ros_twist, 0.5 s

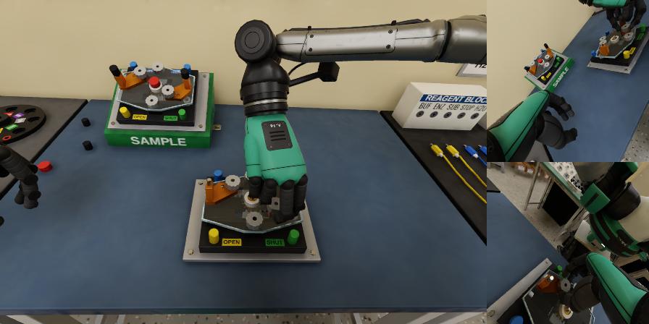R 379 -152 81, -3 1 -100, -100 2 3, 24, tips 14 27 124, 24 67 125, 6 65 125, -9 41 57, -22 41 52. L 428 204 109, 0 0 -100, -77 64 0, 21, tips 15 -28 125, 24 -65 126, 6 -64 126, -10 -40 66, -22 -39 60. Base. Head -16 32. Camera 175 -25 380, 69 -23 -69, -26 -96 5

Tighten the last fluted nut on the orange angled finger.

right_twist: {linear: {x: 0.000, y: 0.002, z: 0.000}, angular: {x: 0.00, y: 0.00, z: 1.59}}
right_gripper: {position: 0.029}
right_thumb: {thumb_x: 0.002, thumb_y: -0.004, thumb_z: 0.000}
right_index: {index_x: 0.000, index_y: 0.000, index_z: 0.000}
right_middle: {middle_x: 0.000, middle_y: 0.004, middle_z: 0.000}
right_ring: {ring_x: 0.000, ring_y: -0.001, ring_z: 0.006}
right_little: {little_x: 0.000, little_y: 0.000, little_z: 0.005}
left_twist: {linear: {x: 0.000, y: 0.000, z: 0.000}, angular: {x: 0.00, y: 0.00, z: 0.00}}
left_gripper: {position: 0.021}
left_thumb: {thumb_x: 0.000, thumb_y: 0.000, thumb_z: 0.000}
left_index: {index_x: 0.000, index_y: 0.000, index_z: 0.000}
left_middle: {middle_x: 0.000, middle_y: 0.000, middle_z: 0.000}
left_ring: {ring_x: 0.000, ring_y: 0.000, ring_z: 0.000}
left_little: {little_x: 0.000, little_y: 0.000, little_z: 0.000}
cmd_vel: {linear: {x: 0.000, y: 0.000}, angular: {z: 0.000}}
head: {pan: 0.00, tilt: 0.00}
